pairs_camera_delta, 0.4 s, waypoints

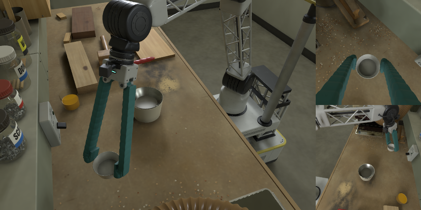R -157 170 732, -20 91 35, -88 -33 35, 85. Camera 775, 0 -72 -69

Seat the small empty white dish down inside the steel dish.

position x=+26 y=-84 z=+39 rotation rx=+0.0 ry=+2.1 rz=+2.3 grip=-6
